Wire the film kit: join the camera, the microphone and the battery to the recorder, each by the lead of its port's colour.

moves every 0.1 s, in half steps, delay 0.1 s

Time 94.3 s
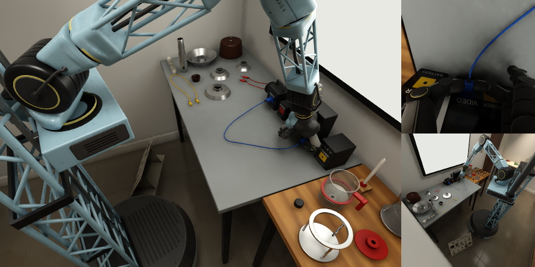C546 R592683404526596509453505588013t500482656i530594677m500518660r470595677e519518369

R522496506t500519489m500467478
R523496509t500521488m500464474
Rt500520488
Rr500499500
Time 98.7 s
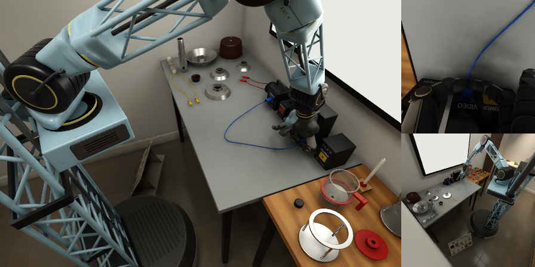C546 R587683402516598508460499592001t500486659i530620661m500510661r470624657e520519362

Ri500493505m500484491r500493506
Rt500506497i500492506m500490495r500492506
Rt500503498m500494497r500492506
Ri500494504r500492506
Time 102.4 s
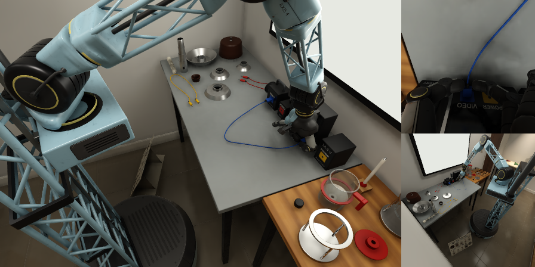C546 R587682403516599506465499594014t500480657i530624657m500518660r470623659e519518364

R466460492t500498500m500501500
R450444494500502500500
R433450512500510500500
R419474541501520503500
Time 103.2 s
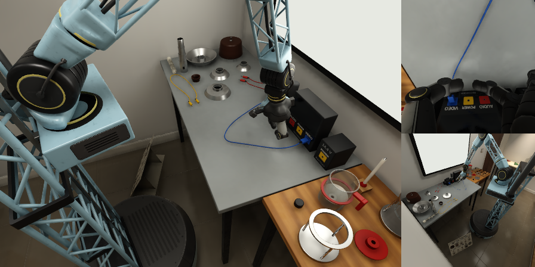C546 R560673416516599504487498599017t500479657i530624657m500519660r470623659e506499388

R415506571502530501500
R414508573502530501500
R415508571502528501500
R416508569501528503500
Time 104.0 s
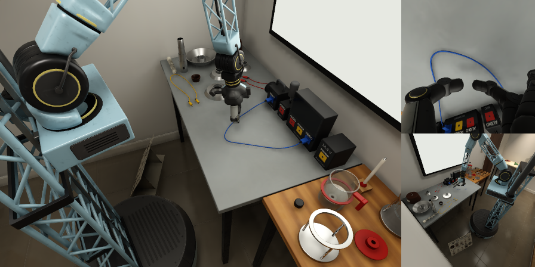C546 R526676445516599501528494596017t500479657i530624657m500519660r470623659e484496431

R410508573502530501500
R411508574502530501500
R411508574502530501500
R411508574503530499500
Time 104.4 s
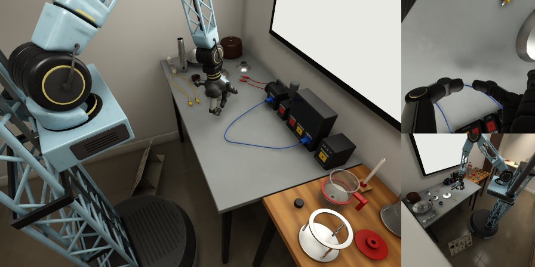C546 R506678462516599499551493586017t500479657i530624657m500519660r470623659e468497448

R410508573503530499500
R410508573503530499500
R412508572502530501500
R416506569501528498500
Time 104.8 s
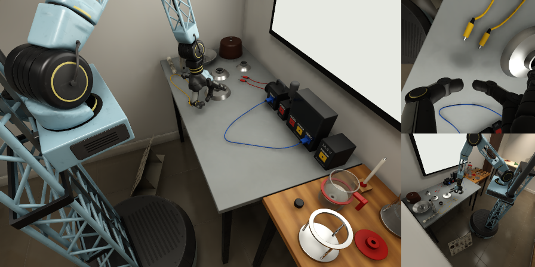C546 R490679474516599497566491575017t500479657i530624657m500519660r470623659e449499461

R423506566501526498500
R433506556503522499500
R451504541502516501500
R476502521500508500500
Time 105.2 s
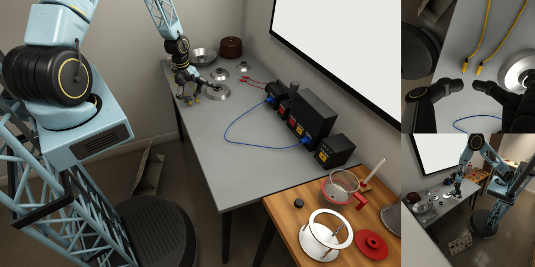C546 R476681486516599496577490563017t500479657i530624657m500519660r470623659e433502469

R492500507
hold
hold
hold
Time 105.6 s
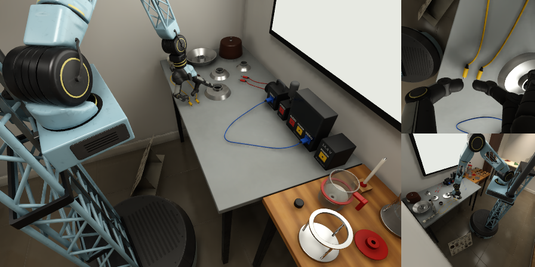C546 R475681487517599495578490562017t500479657i530624657m500519660r470623659e431502469

R499502502
R494520510500502500500
R489538519500504500500
R486548520
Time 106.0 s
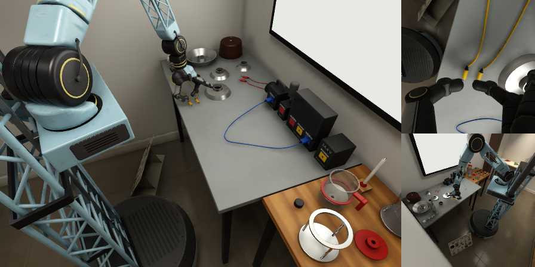C546 R474684489516599495579490561017t500479657i530624657m500519660r470623659e431506472

R492546514
R497538505503502499500
R499528502
R498516499
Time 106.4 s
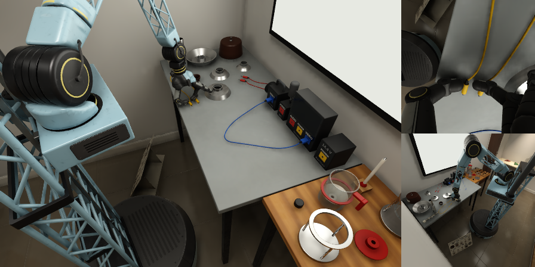C546 R473692491517598496579489560016t500479656i530624657m500519660r470624658e431513476

Rr500501499
Rt500502502m500497500
Rt500503502m500495500
hold
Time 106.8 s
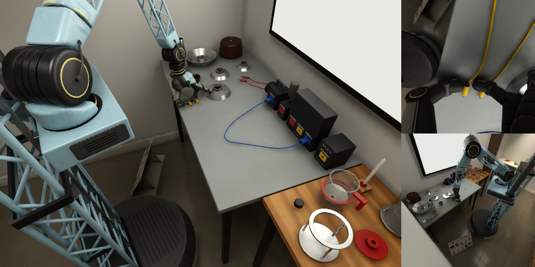C546 R473692491517598496579489560012t500481656i530624657m500517660r470624657e431513476

Rt500503502m500495500
Rm500495500
Rt500502502m500495500
Rt500497502m500495500
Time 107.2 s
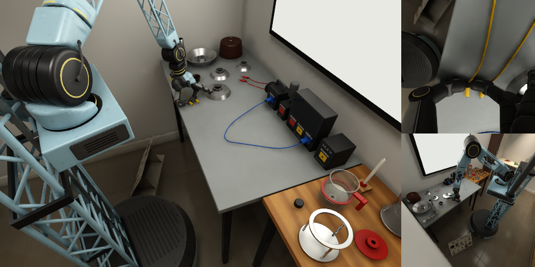C546 R473692491517598496579489560004t500484656i530624657m500511660r470624657e431513476

Rt500500501i500500501m500497498
Rt500504499i500495504m500491495r500497503
Rt500508497i500493506m500487492r500493506
R501500498i500492506m500487492r500490509
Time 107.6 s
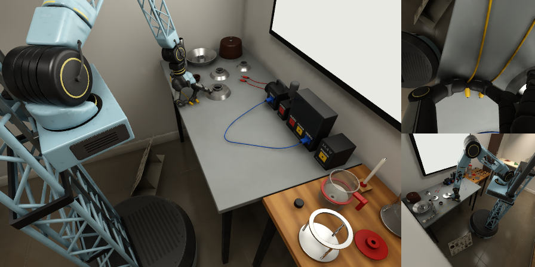C546 R473692491517598496579488560001t500485656i530621660m500509659r470623658e431513476

R501490498t500508497i500492506m500487493r500489509
R499478497i500492506
R498464499t500508496i500492505m500487493r500492506
R500456500t500506497i500492505m500491495r500493505
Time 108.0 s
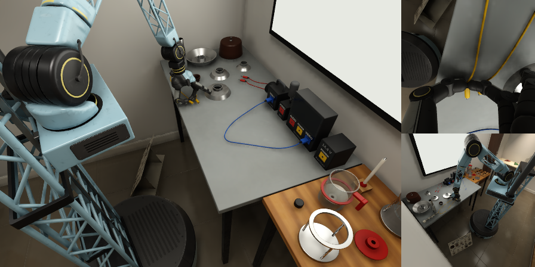C546 R473688490517598496579489560000t500485657i530611667m500508659r470613666e430509474

R502456501t500504499i500492505m500494497r500494504
R501468498i500492505r500494504
R501484498i500492505
Ri500491504r500496502
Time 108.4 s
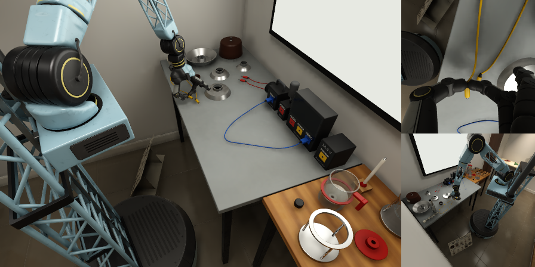C546 R473682491517599496579489560000t500485658i530602673m500509660r470607671e429504471

hold
hold
R513496477500494500500i500498501m500493496r500496502
R528492451500488500500
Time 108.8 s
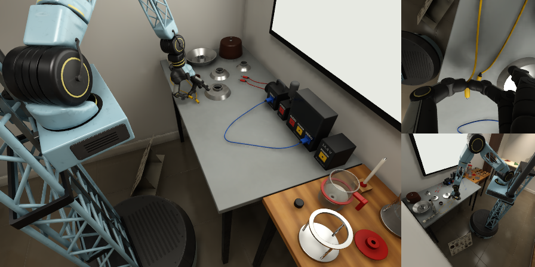C546 R473682489517599496578489561000t500485658i530595676m500509660r470603672e430503471

R546486425503482499500t500505498m500492496r500495502
R554484414504480500500t500506497m500491495r500496502
R557484406505478499500m500489494r500496502
R559484405504478498500t500507496m500488493r500496502
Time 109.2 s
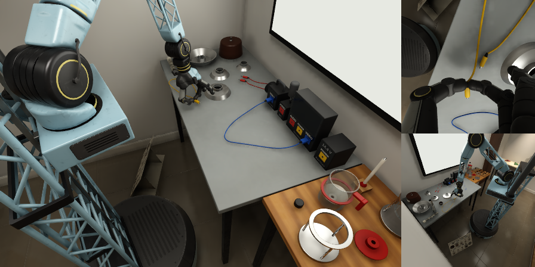C546 R485678471518598501568487572000t500485658i530594676m500509660r470597675e446497461

R559484402503476499500t500508495m500486492r500497501
R559484405503476499500t500509495m500485491
R559486405503478499500r500499500
R556486407503480499500e580484421
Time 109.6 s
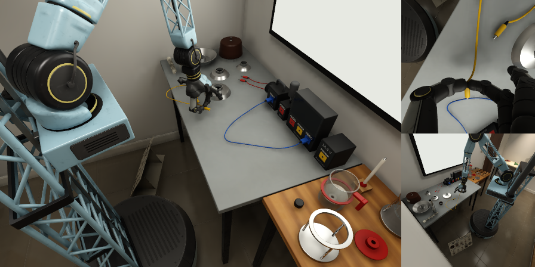C546 R496676454518598506556485581000t500485658i530594676m500508660r470595676e464493446

R557488408504478500500e574488423
R563492407504478500500e567492428
R565496403504478500500e566498430
R567496404503478499500e559502433
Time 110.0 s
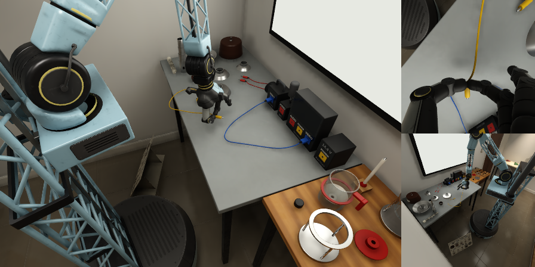C546 R508674435517598511543482588000t500486658i530594676m500508660r470594676e478491431

R566498406503478499500e554506439
R566498409503476499500e548510445
R566500409504476500500e548512445
R564500410504478500500e551510432
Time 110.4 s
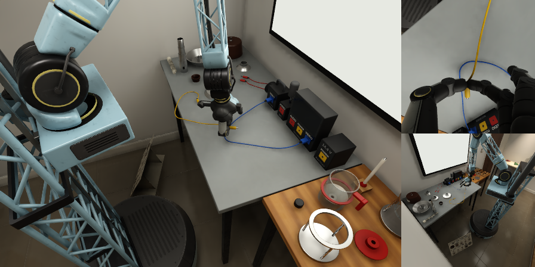C546 R521673417515598516528480594000t500486658i530594676m500508660r470594676e489492419

R564498410503478499500e552508417
R566496409503478499500e549506411
R567498407504478500500e543512417
R567500407503476502500
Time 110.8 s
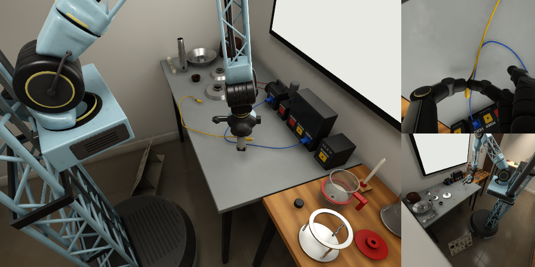C546 R534673398512597521513478597000t500486658i530594676m500508660r470594676e499494402

R573500413503476502500
R582500422502476501500
R592502436503476499500
R601506449503476499500
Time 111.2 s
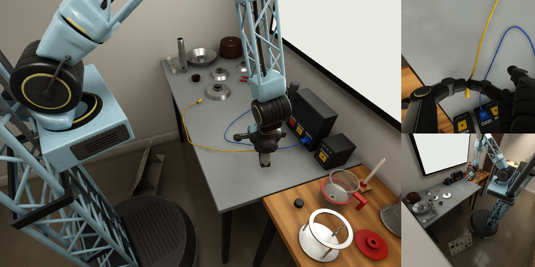C546 R550673382506597524497476597000t500486658i530594676m500508660r470594676e506501394

R606508460503478499500
R609514471503478502500
R603522485503478502500m500486492
R594532497502478501500
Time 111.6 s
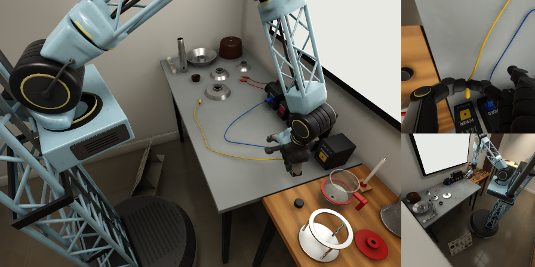C546 R574677376499596528480473594000t500486658i530594676m500508660r470594676e515514392

R575534506501482498500m500485491
R554530510501488498500t500510495
R529518510501494498500t500509495m500486492
R511506504501498498500t500508496m500488493
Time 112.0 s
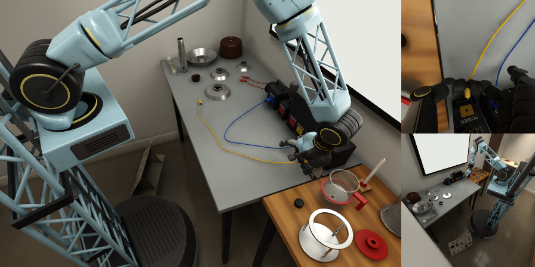C546 R583682377497596528472472592000t500486658i530594676m500508660r470594676e520526393

Rt500505497i500499501m500491495r500499501
R498498499501500498500m500492496r500499500
R500500500
hold
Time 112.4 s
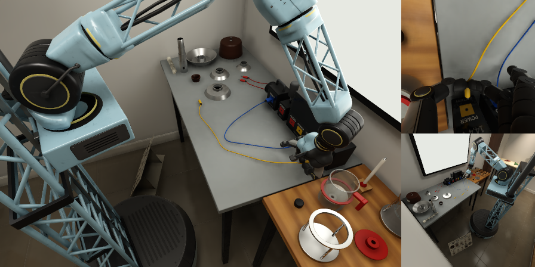C546 R583682377497596528472472592000t500485658i530594677m500509661r470593677e520526392

hold
R521498508499498502500t500506497i500503498m500490495r500503499
R541498512498498503500t500510495i500505497m500485491r500505498
R547498515t500512493i500504498m500481488r500504499
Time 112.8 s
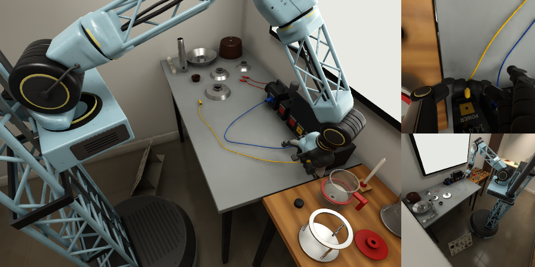C546 R587682379496596528471472592000t500486658i530595676m500508661r470596676e521528394

R535500511499500502500i500501500m500481487r500501500e509522501
R522500506i500498501r500498501
R516504505t500510494i500499501m500485490r500499500
R510508503t500507496i500502499m500488493r500502499
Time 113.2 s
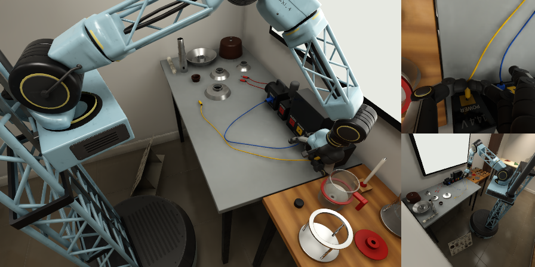C546 R593682380495596527471473592000t500486658i530596676m500508661r470596676e522532394

R510506503t500505497i500507496m500492495r500507496
R508502502502498497500t500504498i500511494m500494497r500511494
R510498503504494493500i500512493r500512493
R510494506503492490500i500511494r500511494
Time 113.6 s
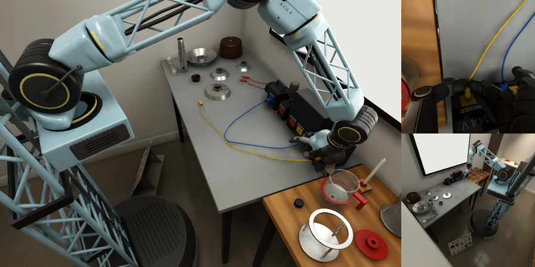C546 R594683381496596528469472591000t500486659i530606670m500509661r470606670e522533393

R513492510503492490500i500508495m500493496r500508495
R515494511t500505497m500492495r500505497
R517494510i500502498m500491495
R519494511t500506496
